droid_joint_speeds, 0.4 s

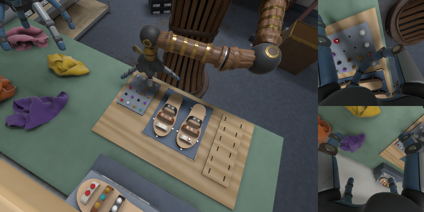R joints 93 92 -68 109 95 -95 -43, 555 -607 350, 28 1 -96, 47 87 14, 195, tips 0 -110 179, 109 0 179, 0 109 179, -109 0 179. L joints -3 77 -90 98 77 -91 108, 478 -241 55, 0 0 -100, -99 -13 0, 21, tips 0 21 163, 146 0 158, 0 -20 162, -146 0 158. Torso joints 265. Camera 945 -174 743, -42 0 -91, -13 99 6

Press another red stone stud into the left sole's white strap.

[0.00, 0.00, 0.00, 0.00, 0.00, 0.00, 0.00, 0.00, 0.000, 0.000, 0.000, 0.000, 0.000, 0.000, 0.000, 0.000, 0.000, 0.000, 0.000, 0.000, 0.00, -0.08, -0.05, -0.05, -0.08, 0.05, -0.03, 0.89, 0.000, 0.000, 0.000, 0.000, 0.000, 0.000, 0.000, 0.000, 0.000, 0.000, 0.000, 0.000, 0.000]
